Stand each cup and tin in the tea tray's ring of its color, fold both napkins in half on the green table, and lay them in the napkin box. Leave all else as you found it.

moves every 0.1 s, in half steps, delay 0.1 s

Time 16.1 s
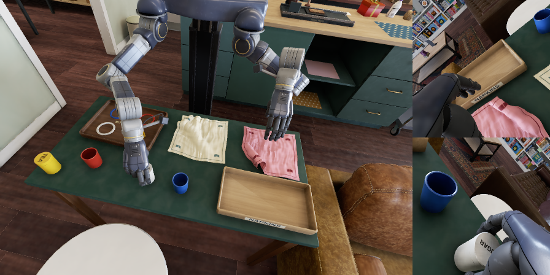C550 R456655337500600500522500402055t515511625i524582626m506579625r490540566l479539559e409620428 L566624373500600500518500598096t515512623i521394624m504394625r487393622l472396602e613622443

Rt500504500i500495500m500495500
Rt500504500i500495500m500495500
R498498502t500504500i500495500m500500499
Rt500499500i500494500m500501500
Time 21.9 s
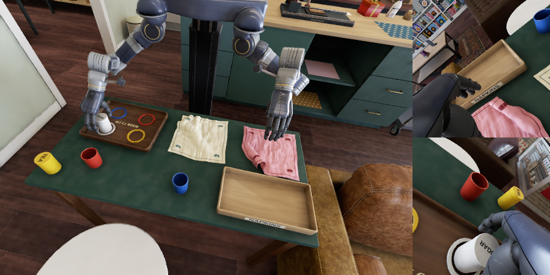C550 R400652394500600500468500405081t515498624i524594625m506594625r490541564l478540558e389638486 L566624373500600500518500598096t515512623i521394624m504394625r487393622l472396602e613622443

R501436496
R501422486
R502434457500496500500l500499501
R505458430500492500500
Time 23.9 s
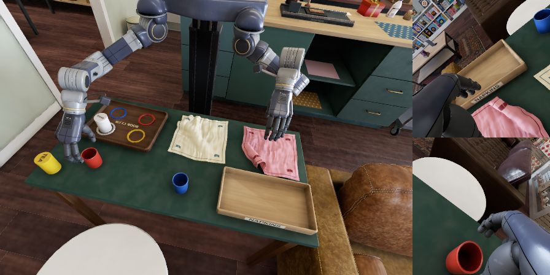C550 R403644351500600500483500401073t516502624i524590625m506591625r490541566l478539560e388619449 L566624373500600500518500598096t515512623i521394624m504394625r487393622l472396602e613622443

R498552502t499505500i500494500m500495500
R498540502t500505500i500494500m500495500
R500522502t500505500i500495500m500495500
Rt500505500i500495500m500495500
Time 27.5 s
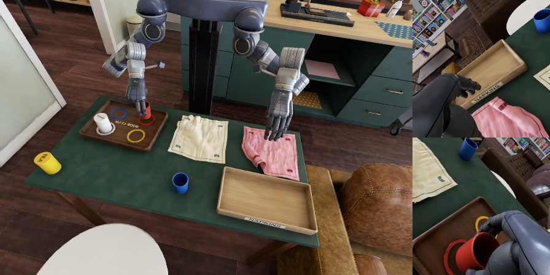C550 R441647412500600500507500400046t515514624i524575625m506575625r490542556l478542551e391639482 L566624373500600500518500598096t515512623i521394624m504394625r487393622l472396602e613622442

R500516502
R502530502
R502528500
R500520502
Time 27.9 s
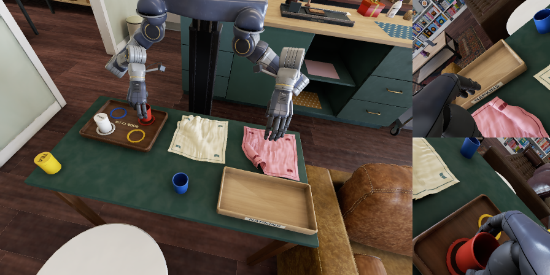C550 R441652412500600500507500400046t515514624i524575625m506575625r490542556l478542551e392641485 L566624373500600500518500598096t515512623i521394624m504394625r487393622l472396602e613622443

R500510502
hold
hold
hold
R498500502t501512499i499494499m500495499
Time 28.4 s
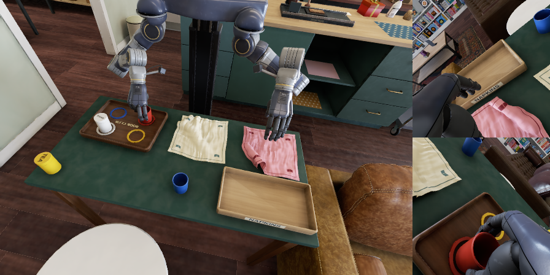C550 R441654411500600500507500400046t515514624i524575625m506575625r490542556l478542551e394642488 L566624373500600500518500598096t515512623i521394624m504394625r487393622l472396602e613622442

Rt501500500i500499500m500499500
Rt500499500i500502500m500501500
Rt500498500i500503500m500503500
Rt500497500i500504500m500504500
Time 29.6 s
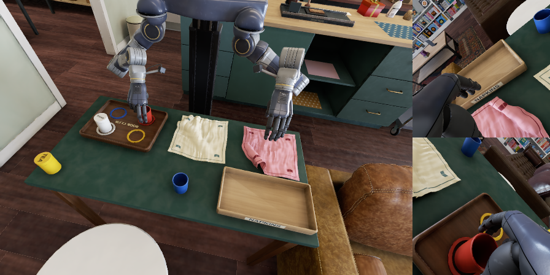C550 R441651412500600500507500400078t515500624i524593626m506593625r490541563l478539557e393641485 L566624373500600500518500598096t515512623i521394624m504394625r487393622l472396602e613622442

R493422497r499500502e465454431
R481422483500502500500l500500502
R458440461500506500500r500500502
R441466446500510500500
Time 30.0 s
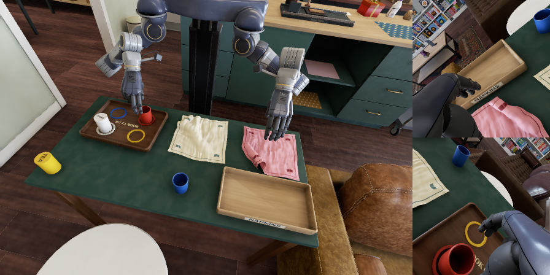C550 R436635407500600500505500400078t515500625i524593626m507593625r490541565l478539559e386631472 L566624373500600500518500598096t515512623i521394624m504394625r487393622l472396602e613622443

R432486439500512500500l501500501
R427496436500512500500
R425500435498512500500e491484496
R427500436498514500500e490482492
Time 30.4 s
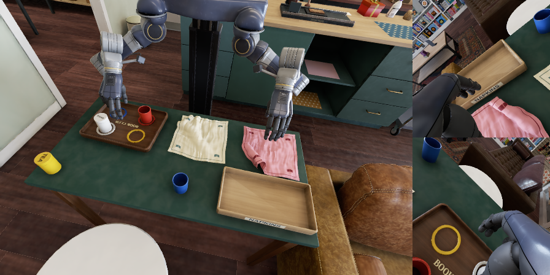C550 R421634392500600501496501400078t515500625i524593626m507593625r490541566l479539560e384628470 L566624373500600500518500598096t515512623i521394624m504394625r487393622l472396602e613622443

R427500436498514500500e493482483
R427500436498512500500e496482478
R427500436498512500500e496478476
R427500436498512502500
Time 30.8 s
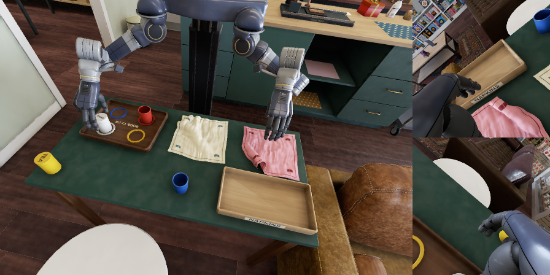C550 R406634379501600500487501401078t515500625i524593626m507593625r490541566l479539560e383624467 L566624373500600500518500598096t515512623i521394624m504394625r487393622l472396602e613622443

R427498436498512502500
R429498436498512500500
R429500434498512500500
R427500434498514502500
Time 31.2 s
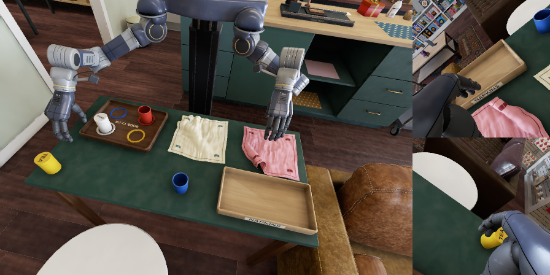C550 R390634365501600500478500402078t515500625i524593626m507593625r490541566l479539560e382619460 L566624373500600500518500598096t515512623i521394624m504394625r487393622l472396602e613622443

R427498436498514502500
R429500436498512500500e509460451
R431504437498512500500e515458448
R444512449498510502500e518470454
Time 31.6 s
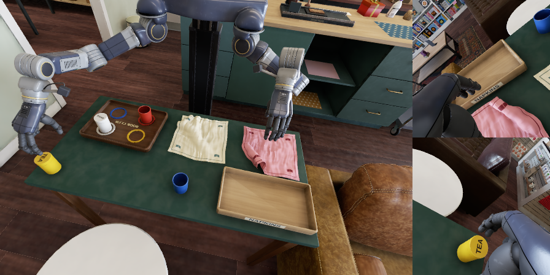C550 R374634350501600500469501405078t515500625i524593626m507593625r490541566l479539560e384611449 L566624373500600500518500598096t515512623i521394624m504394625r487393622l472396602e613622443

R464522468498506502500
R481522485
hold
hold
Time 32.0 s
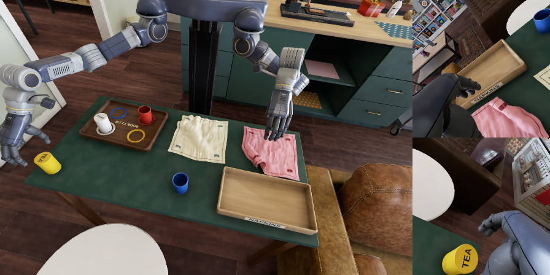C550 R367638343501600500465500406078t515500625i524593626m507593625r490541566l479539560e387608443 L566624373500600500518500598096t515512623i521394624m504394625r487393622l472396602e613622443

hold
R500500502
R501510504t500504500i500496500m500495500
R503526506
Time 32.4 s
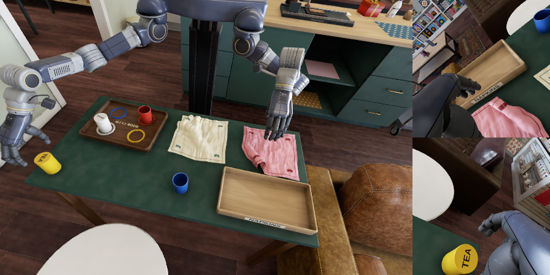C550 R367638343500600500465500406078t515500625i524593626m507593625r490541566l479539560e387608443 L566624373500600500518500598096t515512623i521394624m504394625r487393622l472396602e613622443

R503544506t500504500i500496500m500495500
R501554504t500504500i500496500m500495500
R500556502t500504500i500495500m500495500
R500546502t500504500m500495500
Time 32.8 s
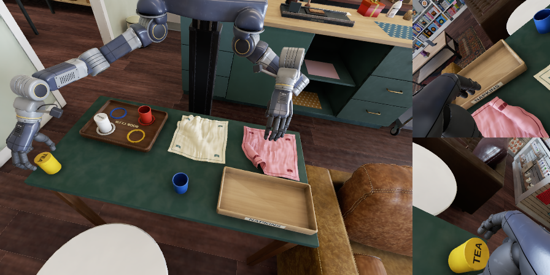C550 R367650344500600500465500406065t515506625i523586625m507585625r490541566l479539560e389614444 L566624373500600500518500598096t515512623i521394624m504394625r487393622l472396602e613622443

R502530502t500504500i500495500m500495500
R500512502t500504500i500495500m500495500
R500500502t500504500i500495500m500495500
Rt500504500i500495500m500495500
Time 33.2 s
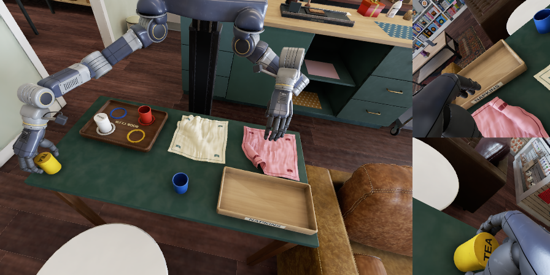C550 R367654344500600500465500406055t515510625i523581625m507580625r490541566l479539560e389616445 L566624373500600500518500598096t515512623i521394624m504394625r487393622l472396602e613622443

Rt500504500i500495500m500495500
Rt500504500i500495500m500495500
Rt500504500i500495500m500494500
Rt500499500i500495500m500499500
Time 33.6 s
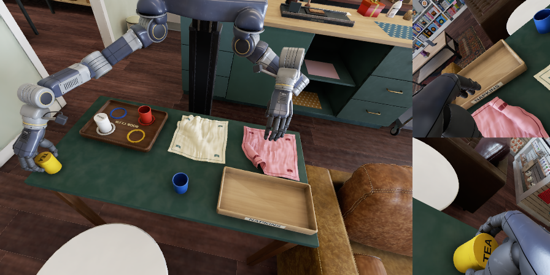C550 R368654344500600500465500406046t515514625i523575626m507574626r490541566l479539560e389616445 L566624373500600500518500598096t515512623i521394624m504394625r487393622l472396602e613622443

Rt500505499i500498499m500498499
Rt501514498i500496499m500495498r500500497l500500498
Rt502523496i499492498m499491497
Rt502523496i499490498m499490497r500500497l501500497
Rt501523496i499488498m500488497r500500497
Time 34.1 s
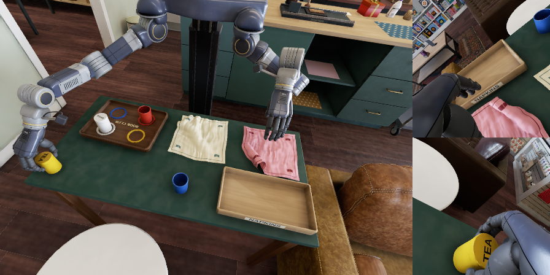C550 R368654344500600500465500406043t515516624i524574625m506573625r490541564l479539558e389616445 L566624373500600500518500598096t515512623i521394624m504394625r487393622l472396602e613622443

Rt501522496l501501497
R500486502r500500497
R500468502r500500497l500500498
R507444505l500500498e489472498
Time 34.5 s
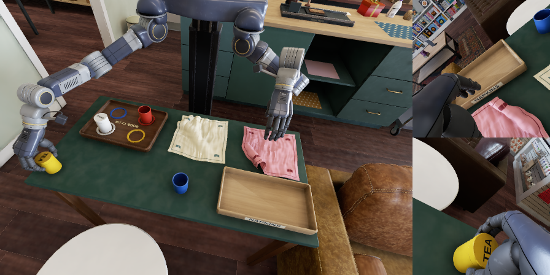C550 R368653344500600500465500406042t515516624i524573625m507573626r490541561l479540555e389616445 L566624373500600500518500598096t515512623i521394624m504394625r487393622l472396602e613622443

R519426513500496500500r500501497l500500498
R538432528500490500500
R563458541502484500500i498489498r499501498l500501498
R578482551502480500500
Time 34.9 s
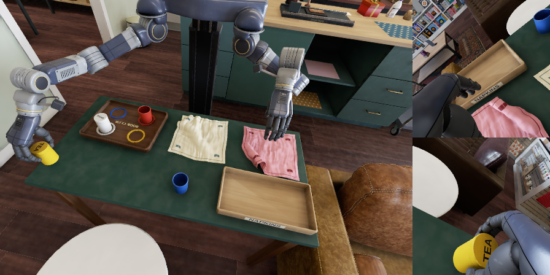C550 R372640347500600499469499405042t515516624i524573625m507573626r491541558l479540553e386612447 L566624373500600500518500598096t515512623i521394624m504394625r487393622l472396602e613622443

R583496554500480500500
R583500554500480500500r500501499l500501499e494528536
R585500553502478498500e496522531
R585500553502478498500
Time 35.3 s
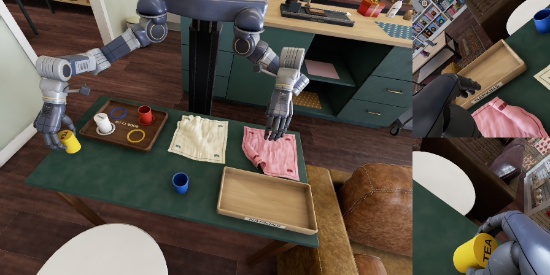C550 R392638359499600499485499401042t515516624i524573625m507573626r490542556l478541551e384619457 L566624373500600500518500598096t515512623i521394624m504394625r487393622l472396602e613622443

R585502553502478500500
R585500553502478500500
R585500553502478498500
R583500554500478498500e505516513
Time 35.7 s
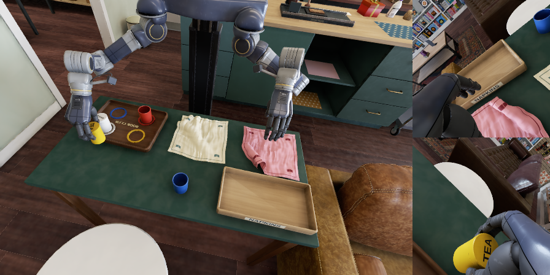C550 R410638371499600500502500400042t515516624i524573625m507573626r490542556l478542551e385625461 L566624373500600500518500598096t515512623i521394624m504394625r487393622l472396602e613622443

R583500554500478500500e502512512
R581506552502480500500
R576516549502482498500
R558526538500484498500
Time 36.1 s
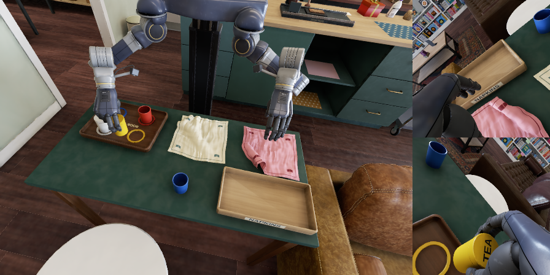C550 R426638381499600500516500401042t515516624i524573625m507573626r490542556l478542551e386628463 L566624373500600500518500598096t515512623i521394624m504394625r487393622l472396602e613622443

R530534521
R510528508
R503512504502498500500
R500502502
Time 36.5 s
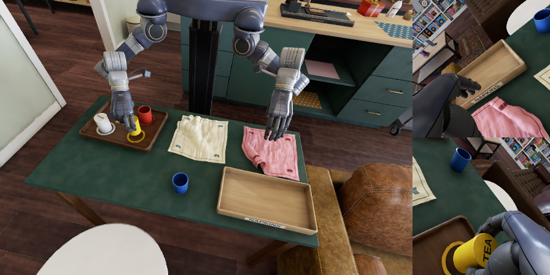C550 R435645386500600500523500403042t515516624i524573625m507573626r490542556l478542551e389634466 L566624373500600500518500598096t515512623i521394624m504394625r487393622l472396602e613622443

R500498500500500500500
hold
R498508500
R498524498
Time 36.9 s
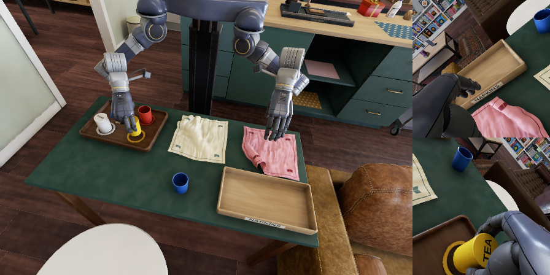C550 R435645386500600500523500403042t515516624i524573625m507573626r490542556l478542551e389634466 L566624373500600500518500598096t515512623i521394624m504394625r487393622l472396602e613622443

R498530498
R498526500
R498516502e501504508
hold
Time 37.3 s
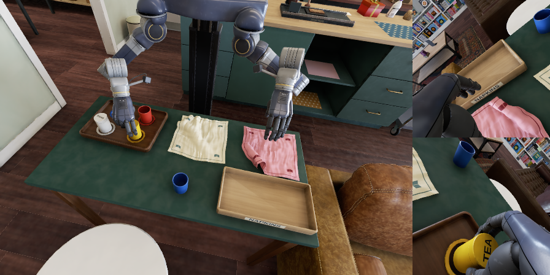C550 R434652385500600500523500403042t515516624i524573625m507573626r490542556l478542551e391637469 L566624373500600500518500598096t515512623i521394624m504394625r487393622l472396602e613622443

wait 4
R500500502
hold
Rt503523495r500501500
hold
hold
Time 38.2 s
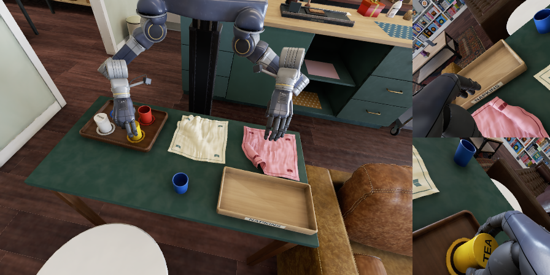C550 R435652385500600500523500403042t515516624i524573625m507573626r490543556l478542551e391637469 L566624373500600500518500598096t515512623i521394624m504394625r487393622l472396602e613622443

Rt501512498i499494499m500494498
Rt499500500i500499500m500500501r500499500
Rt499499500i500501500m500502500
Rt499498500i500503500m500503500
Rt500497500i500504500m500504500
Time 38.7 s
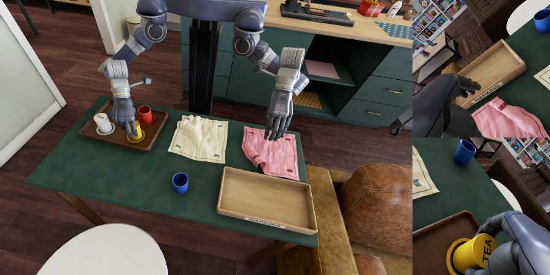C550 R435652385500600500523500403046t516514624i524574626m507574626r490542556l478542551e391637469 L566624373500600500518500598096t515512623i521394624m504394625r487393622l472396602e613622443

R500500500t500493500i500509500m500509500r500499502l500499501
Rt500486500i500516500m500516500l500498505
Ri500515500m500515499r500499506l500499504
Rt500493500r500499504l501498504
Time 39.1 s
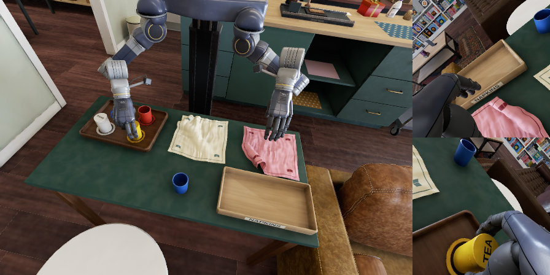C550 R435652385500600500523500403063t515506625i524585626m507584626r490541558l478540552e391637469 L566624373500600500518500598096t515512623i521394624m504394625r487393622l472396602e613622443

Rl501499504
R498488502r500500502l501499504
R498468502
R504446499r500500502
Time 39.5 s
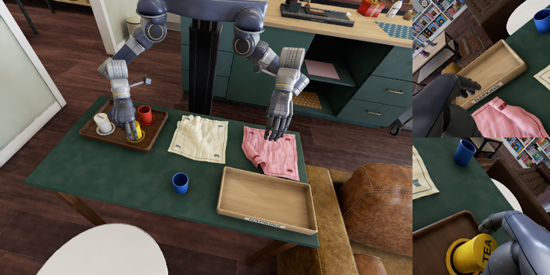C550 R434651385500600500523500403080t515499625i524594626m507594625r490540562l479539558e391636469 L566624373500600500518500598096t515512623i521394624m504394625r487393622l472396602e613622443

R509426492r500500502
R524428475500498500500
R546450453500496500500r500500502e502448422
R560474440500494500500
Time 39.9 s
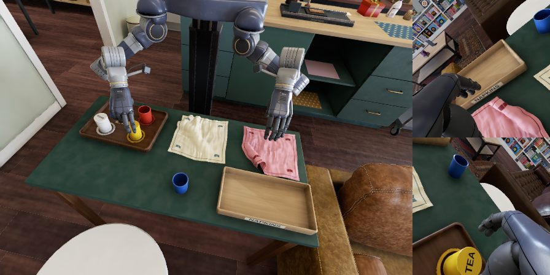C550 R438636381500600500525500403080t515499625i524594626m507594625r490541565l479539559e388625454 L566624373500600500518500598096t515512623i521394624m504394625r487393622l472396602e613622443

R565490433500494500500
R567498431498494500500
R567500431498494500500
R567500431498494500500
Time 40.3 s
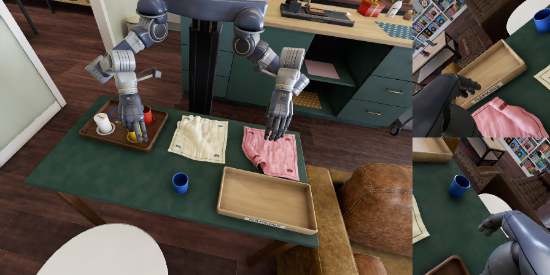C550 R451634368500600501528501404080t515499625i524594626m507594625r490540566l479539559e394620441 L566624373500600500518500598096t515512623i521394624m504394625r487393622l472396602e613622443

R565500431498494500500e550472440
R565500431498494498500e553472445
R565500431498494498500e560472448
R565500431498494500500
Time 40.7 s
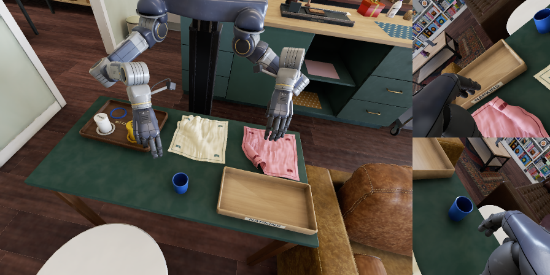C550 R468634350500600501533501406080t515499625i524594626m507594625r490540566l479539559e410612424 L566624373500600500518500598096t515512623i521394624m504394625r487393622l472396602e613622443

R565500431498494500500
R563502433498494500500
R559510436498494498500
R545522449498494498500
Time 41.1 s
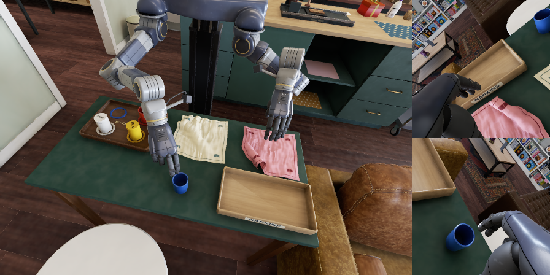C550 R483634334500600501538501407080t515499625i524594626m507594625r490540566l479539559e427606415 L566624373500600500518500598096t515512623i521394624m504394625r487393622l472396602e613622443

R525532471
R506528489
R498514498
hold
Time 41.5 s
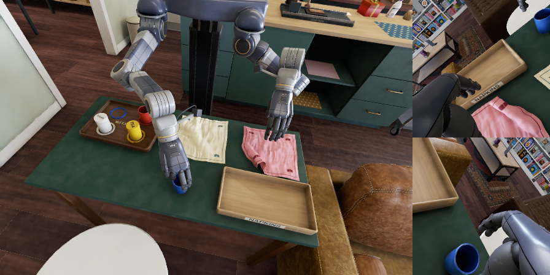C550 R488640328500600501540500408080t515499625i524594626m507594625r490540566l479539559e432606414 L566624373500600500518500598096t515512623i521394624m504394625r487393622l472396602e613622443

hold
hold
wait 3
R496498503
hold
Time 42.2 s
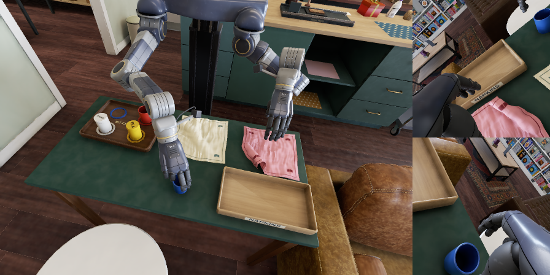C550 R488640328500600500540500408080t515499625i524594626m507594625r490540566l479539559e432607414 L566624373500600500518500598096t515512623i521394624m504394625r487393622l472396602e613622443

hold
hold
R499516504t500504500i499496500m500495500
R499536504
R498552502t500504500i500496500m500495500e499520506
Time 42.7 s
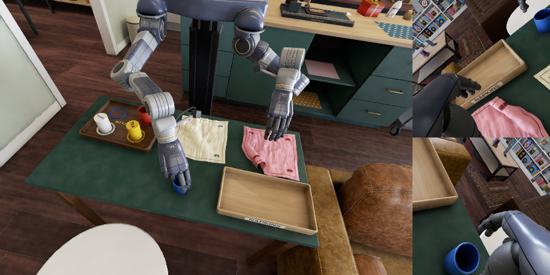C550 R488642329500600500540500408078t515500625i524593626m507593625r490540566l479539559e432607414 L566624373500600500518500598096t515512623i521394624m504394625r487393622l472396602e613622443

R498558502t500504500i500496500m500495500e499520506
R498552502t500504500i500496500m500495500
R498540502t500504500i500496500m500495500
R501522504t500504500i500496500m500495500
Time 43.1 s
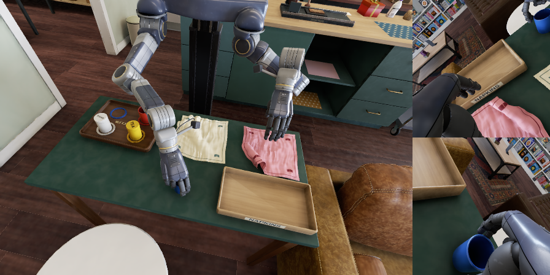C550 R488655328500600500540500408065t515506625i524587626m507585625r490540566l479539559e432613416 L566624373500600500518500598096t515512623i521394624m504394625r487393622l472396602e613622443

Rt500504500i500496500m500495500
R498498502t500504500i500495500m500495500
Rt500504500i500495500m500495500
Rt500504500i500495500m500495500
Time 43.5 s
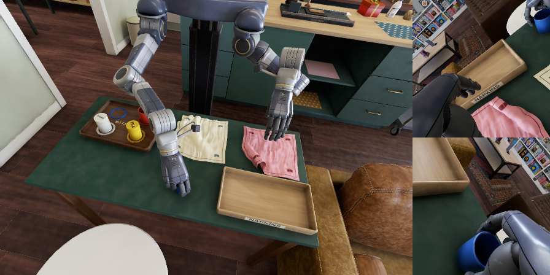C550 R488657329500600500540500408056t515510625i524582626m507580625r490540566l479539559e432614416 L566624373500600500518500598096t515512623i521394624m504394625r487393622l472396602e613622443

Rt500504500i500495500m500495500
Rt500499500i500495500m499500500
Ri500495500m500501500
Ri500494500
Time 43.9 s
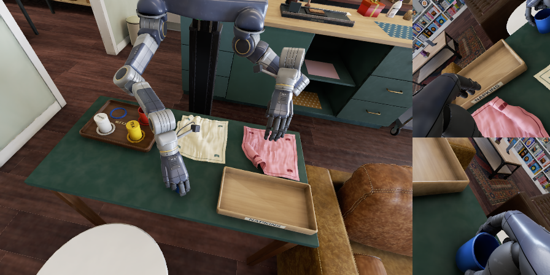C550 R488657329500600500540500408049t516512625i524576626m506576625r490540566l479539559e432614416 L566624373500600500518500598096t515512623i521394624m504394625r487393622l472396602e613622443

Rt500506500i500498500m500498500
Rt500515499i499496499m500493499r500500498l500501499
R498494502t501524496i499493498m500490497r500500497l500500497
R498476502t502523496i499489497m500490497l501500497
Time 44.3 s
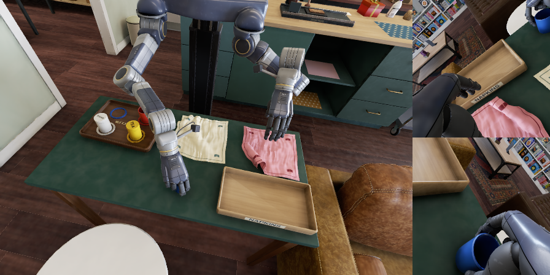C550 R488657329500600500540500408048t515512625i524574626m506575625r490540566l479539559e432614416 L566624373500600500518500598096t515512623i521394624m504394625r487393622l472396602e613622443

R498454502t502523496i499487498m499488497r500500497l501501497
R498426502r499500497l501501498
R499406504l500500498
R496400509500502500500i499487497m500488497r500500497l500500498
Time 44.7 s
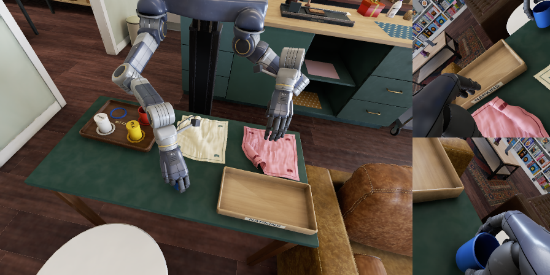C550 R488647328500600500540500408045t516514625i524574626m506575625r490540562l479540555e431610415 L566624373500600500518500598096t515512623i521394624m504394625r487393622l472396602e613622443

R485406519500504500500e484454493
R465432541500508500500r500501497l500501498
R445462563500512500500
R432486574500516500500
